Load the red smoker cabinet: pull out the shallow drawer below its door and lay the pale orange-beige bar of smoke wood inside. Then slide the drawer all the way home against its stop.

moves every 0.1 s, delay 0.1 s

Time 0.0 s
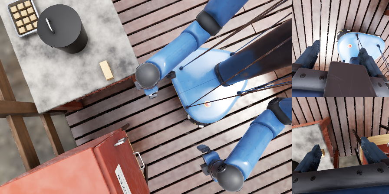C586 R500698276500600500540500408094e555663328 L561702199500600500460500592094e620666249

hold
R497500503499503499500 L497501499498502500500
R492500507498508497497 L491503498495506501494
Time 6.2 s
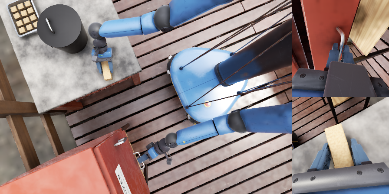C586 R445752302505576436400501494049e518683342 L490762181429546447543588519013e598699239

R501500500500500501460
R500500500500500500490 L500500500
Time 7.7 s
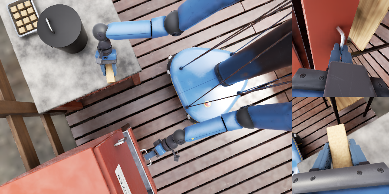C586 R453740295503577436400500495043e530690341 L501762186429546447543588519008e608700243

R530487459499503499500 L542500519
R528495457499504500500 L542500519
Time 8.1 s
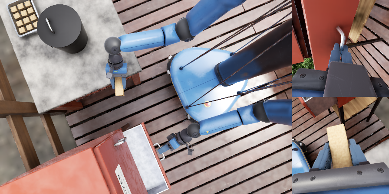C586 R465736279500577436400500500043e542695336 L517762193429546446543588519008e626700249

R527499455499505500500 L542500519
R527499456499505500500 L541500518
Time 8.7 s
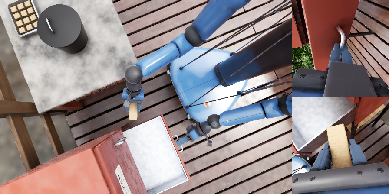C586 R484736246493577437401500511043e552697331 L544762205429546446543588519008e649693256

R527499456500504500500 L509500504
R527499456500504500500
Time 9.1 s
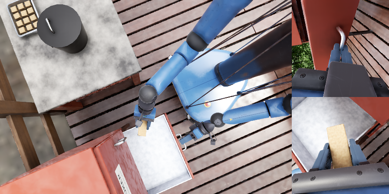C586 R496736226489577437402500518043e554697325 L547762206429546446543588519008e653691256

R526499458500505500500
R525499461500504500500
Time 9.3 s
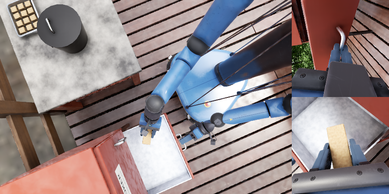C586 R502736217487577437402500521043e555696320 L547762206429546446543588519008e653691256

R519499470500503500500
R513499480500502500500
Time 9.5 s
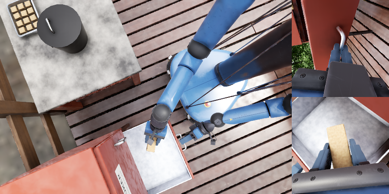C586 R507736208485577438403500524043e555694315 L547762206429546446543588519008e653691256

R507499490
hold
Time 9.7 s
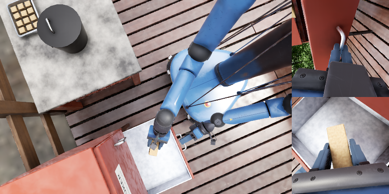C586 R509736205484577438403500525043e555693312 L547762206429546446543588519008e653691256

hold
hold
R499507499
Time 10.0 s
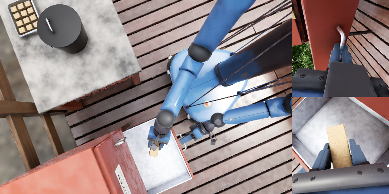C586 R509736205484577438403500525043e555693312 L547762206429546446543588519008e653691257

R499515498
R499524497
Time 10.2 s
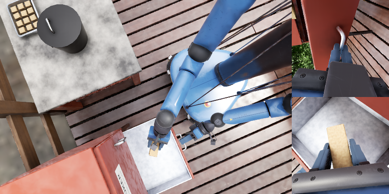C586 R509737204484577438403500525043e555693312 L547762206429546446543588519008e653691257

R500531496
R500534495
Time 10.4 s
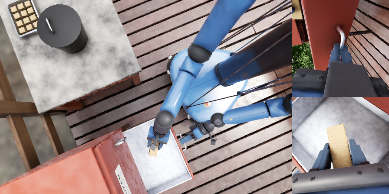C586 R509742204484577438403500525043e555692311 L547762206429546446543588519008e653691257

R499533495
R499529496
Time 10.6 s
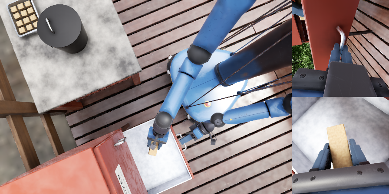C586 R509750202484577438403500525043e554691309 L547762206429546446543588519008e653691256

R500524497
R500518498
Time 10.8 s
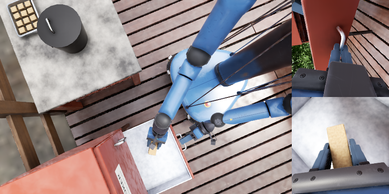C586 R508757201484577438403500525043e553690306 L547762206429546446543588519008e653691256

R500512498500500500514
R500506499
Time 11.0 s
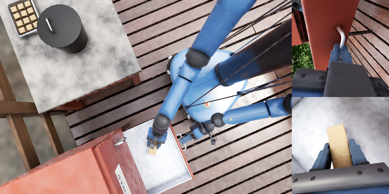C586 R508761201484577438403500525043e552689304 L547762206429546446543588519008e653691257

hold
hold
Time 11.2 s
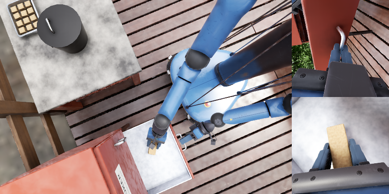C586 R508763200484577438403500525043e551688303 L547762206429546446543588519008e653691257

hold
hold
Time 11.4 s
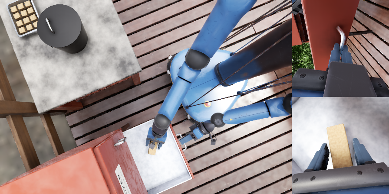C586 R508763201484577438403500525057e551688303 L547762206429546446543588519008e653691257

hold
hold
R500491502
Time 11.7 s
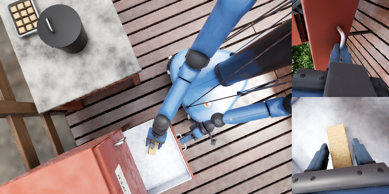C586 R508763201484577438403500525057e551688303 L547762206429546446543588519008e653691257

R501480503 L499500500
R501468505 L493500497
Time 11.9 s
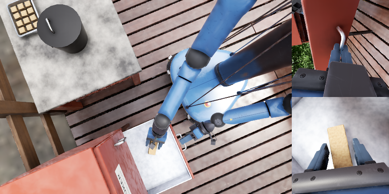C586 R508760201484577438403500525057e552689304 L547762206429546446543588519008e653691256

R502460507 L484500493
R502456512 L473500488
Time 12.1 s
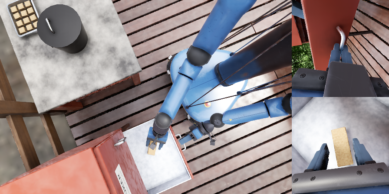C586 R509752202484577438403500525057e553691307 L546762205429546447543588519008e652692257

R503458518 L464500484
R505470530500500500500 L458500481
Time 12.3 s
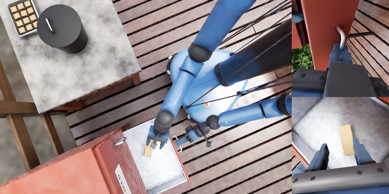C586 R510742205484577438403500525057e555693311 L539762203429546447543588519008e648694256

R507483541 L456500480
R508491545 L456500480
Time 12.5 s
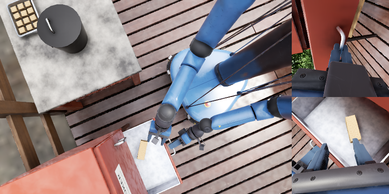C586 R511736213484577438403500525057e558695317 L530762199429546447543588519008e640696254

R507495542 L456500480
R505498533 L455500480
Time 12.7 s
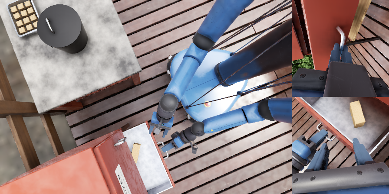C586 R512735221484577438403500525057e561698326 L523762195429546447543588519008e631699251

R504500522 L455500480
R502501511 L457500481
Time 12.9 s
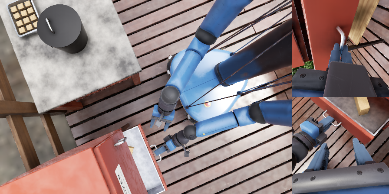C586 R514734228484577438403500525057e565699332 L513762191429546447543588519008e622700248

L459500482
L465500484
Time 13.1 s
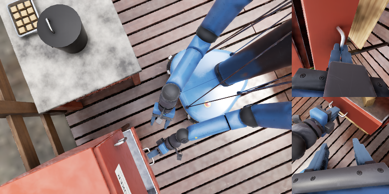C586 R514734231484577438403500525057e566700335 L501762186429546447543588519008e612700244

L472500488
L480500491
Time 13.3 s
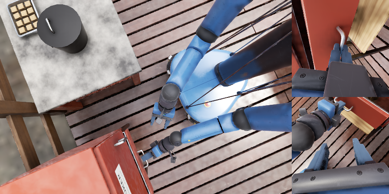C586 R514734231484577438403500525057e566700335 L494762183429546447543588519008e604700241

L486500494
L493500497
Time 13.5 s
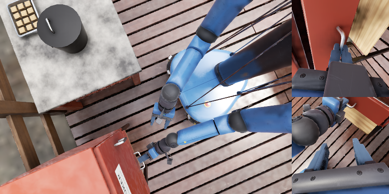C586 R514734231484577438403500525057e566700334 L490762181429546447543588519008e599699239

R499500500
hold
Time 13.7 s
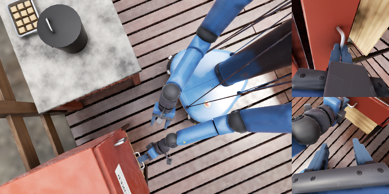C586 R515734231484577438403500525057e566700334 L490762181429546447543588519008e597698238

hold
hold
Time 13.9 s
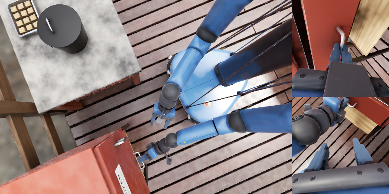C586 R514734231484577438403500525057e566700334 L490762181429546447543588519008e598698238

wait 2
R498501499
hold
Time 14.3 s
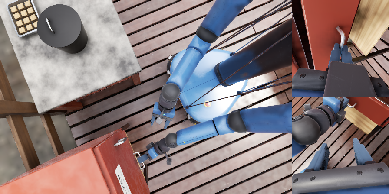C586 R514734231484577438403500525057e566700334 L490762181429546447543588519008e598698238

hold
L495500498
hold
R499501500 L496500498500500500510
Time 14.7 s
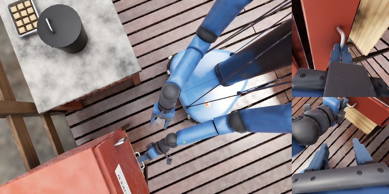C586 R514734231484577438403500525057e566700334 L490762181429546447543588519008e597698238

L498500499500500500507
L499500500500500500515
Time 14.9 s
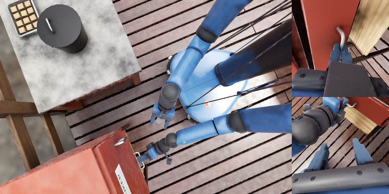C586 R514734231484577438403500525057e566700334 L490762181429546447543588519008e598698238

hold
L498500500
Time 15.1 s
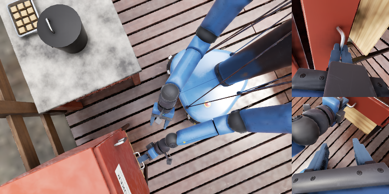C586 R514734231484577438403500525057e566700334 L490762181429546447543588519012e598699238

hold
hold
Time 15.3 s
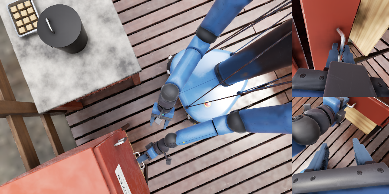C586 R514734231484577438403500525057e566700334 L489762181429546447544588519020e597698238

L501499500
R500500500 L504497502
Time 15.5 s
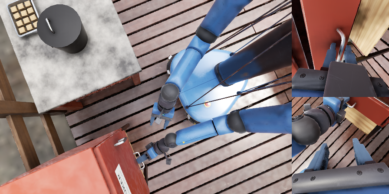C586 R514734231484577438403500525057e566700334 L489762181429546447543588519023e597698238

L509494506
L517490511500500500509
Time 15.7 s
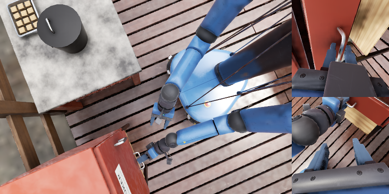C586 R514734231484577438403500525057e566700334 L490762181429546447543588519023e598699239

L525484514
L531482514500500500513
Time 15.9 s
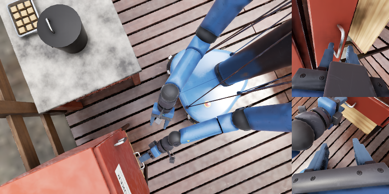C586 R514734231484577438403500525057e566700334 L495759184429547447544588519032e603700241

L532481512
R501500500 L528484509499500501506
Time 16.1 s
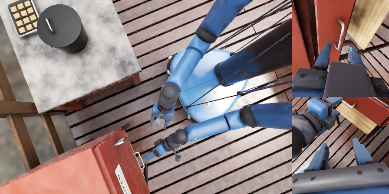C586 R514734231484577438403500525057e566700334 L502755187429547447544588519045e612700244

L520488506
L512493503500500500500
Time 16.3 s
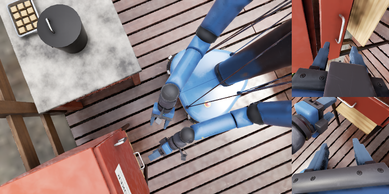C586 R514734231484577438403500525057e566700334 L508752189429546447543588519051e620700247

L505497501
hold
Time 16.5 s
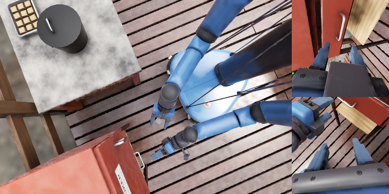C586 R514734231484577438403500525057e566700334 L510750190429546447543588519051e623700248

hold
hold
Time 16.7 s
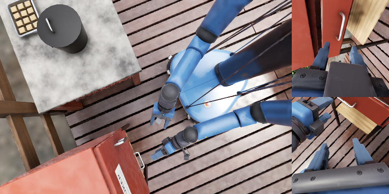C586 R514734231484577438403500525057e566700334 L510750190429546447543588519051e623700248

hold
hold
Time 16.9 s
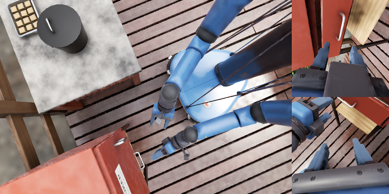C586 R514734231484577438403500525057e566700334 L510750190429546447543588519051e623700248

hold
hold
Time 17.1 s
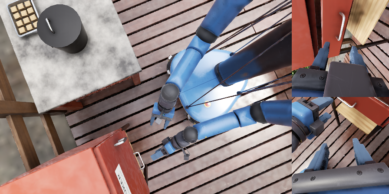C586 R514734231484577438403500525057e566700334 L510750190429546447543588519051e623700248

hold
hold
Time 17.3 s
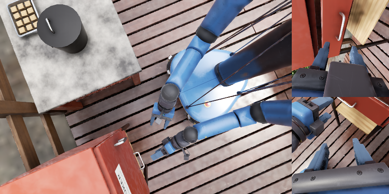C586 R514734231484577438403500525057e566700334 L510750190429546447543588519051e623700248

done
